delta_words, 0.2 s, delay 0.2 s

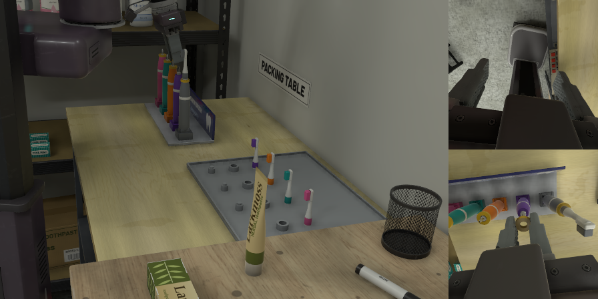R -110 336 1404, 24 97 6, 38 -4 -93, 20. L -539 223 1413, 0 100 0, 100 0 -5, 94. Base. Camera 549, 2 39 92, 100 -5 0

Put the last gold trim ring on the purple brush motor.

R left 1 up 1 tipaway 1 tipright 2 close 20 L right 0 tipaway 0 B500500500
